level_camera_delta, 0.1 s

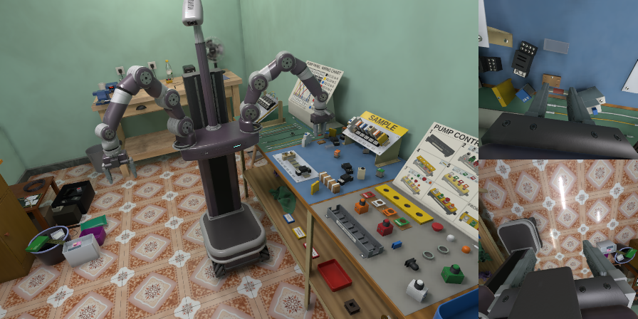R -589 635 1012, 0 100 0, -95 0 -32, 94. L 390 710 1421, 1 100 -1, -95 1 -30, 37. Base. Camera 776, -5 51 86, 99 10 0

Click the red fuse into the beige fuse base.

R500500500500500500500 L459473477500500501490 B500500500
